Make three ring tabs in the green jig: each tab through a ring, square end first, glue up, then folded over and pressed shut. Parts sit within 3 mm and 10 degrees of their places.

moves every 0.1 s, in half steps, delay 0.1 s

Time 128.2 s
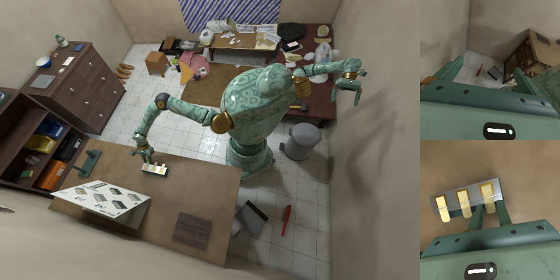C561 R354772363489590457403500525029e412677408 L653728417474545414403487522110e616741498

R506502523
R508508530492500503500
R509514528483498506500
R507518524480498506500e511526541
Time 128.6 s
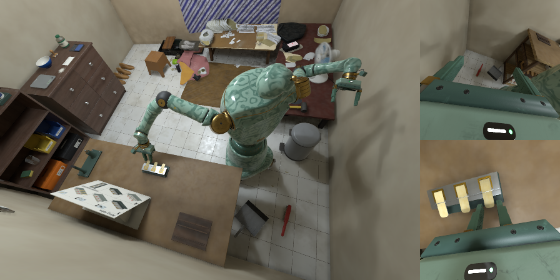C561 R355773367488589455403499525029e413678413 L653728417474545414403487522110e616741498

R505516518485498504500e503510511
R502508510492500503500e499502501
hold
hold
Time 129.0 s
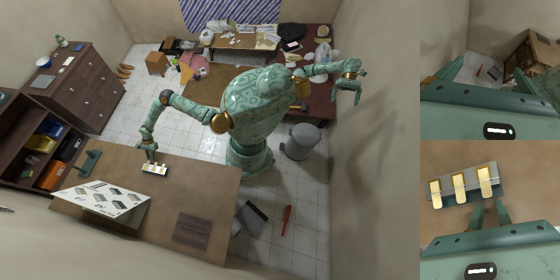C561 R356776371485583446403499524029e414682418 L653728417474545414403487522110e616741498

hold
R497506492500500500471
R496512485
R497512483
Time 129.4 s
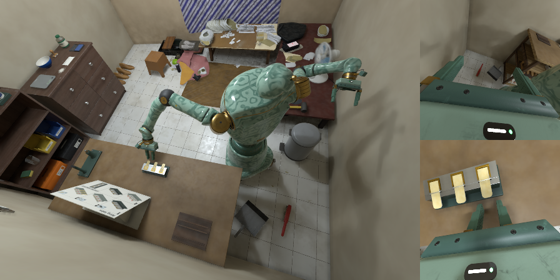C561 R356776370485582445403499525015e414683417 L653728417474545414403487522110e616741498

R497506486
R498502493
hold
R500500500
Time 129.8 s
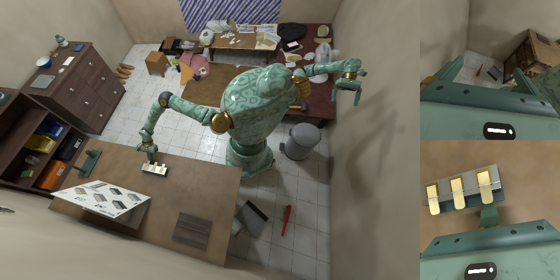C561 R355778367485582445403499525000e413684416 L653728417474545414403487522110e616741498

hold
R500498500
R499488499
R499476499
R500472500
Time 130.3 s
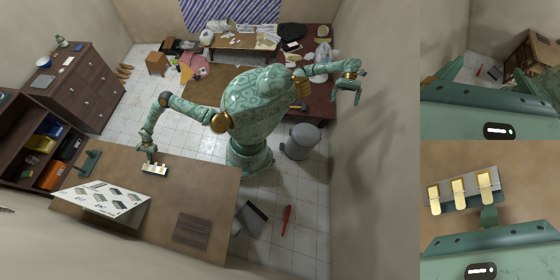C561 R355775367485582445403499525000e413682416 L653728417474545414403487522110e616741498

R499472499
R497476492
R495478482
R492482470
